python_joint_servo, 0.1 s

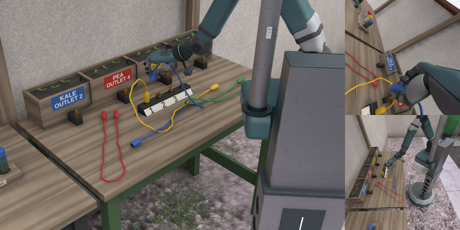R joints -68 26 128 -33 -22, 267 510 1081, 36 28 -89, 6 94 32, 15, tips 14 31 124, 21 61 125, 3 61 126. Torso joints 767. Base. Camera -1126 364 1783, 85 5 -53, 6 -100 1
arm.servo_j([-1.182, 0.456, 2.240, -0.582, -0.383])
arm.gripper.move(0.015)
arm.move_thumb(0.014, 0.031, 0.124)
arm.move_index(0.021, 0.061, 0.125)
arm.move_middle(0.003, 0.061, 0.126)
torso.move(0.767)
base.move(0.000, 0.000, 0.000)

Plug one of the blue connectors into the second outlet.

arm.servo_j([-1.110, 0.504, 2.199, -0.644, -0.661])
arm.gripper.move(0.000)
arm.move_thumb(0.019, 0.063, 0.110)
arm.move_index(0.020, 0.040, 0.116)
arm.move_middle(0.004, 0.049, 0.120)
